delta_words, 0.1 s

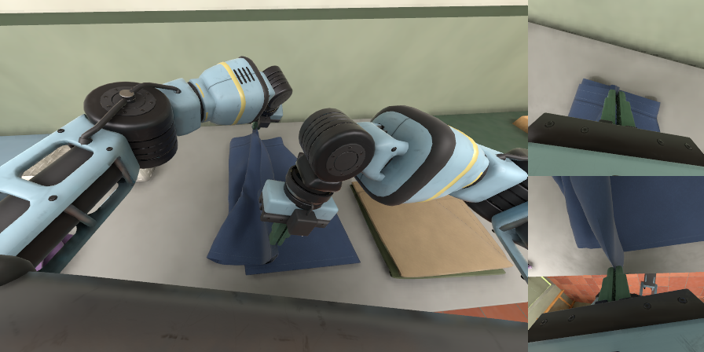R 25 340 116, -28 93 -23, 96 29 2, 2. L -26 387 532, -25 86 44, 96 18 19, 4. Base. Head 5 52. Camera 479, 0 79 62, 100 0 0

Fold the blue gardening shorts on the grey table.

R left 8 ccw 1 close 2 L left 11 near 1 ccw 1 close 4 B502494497 E500500
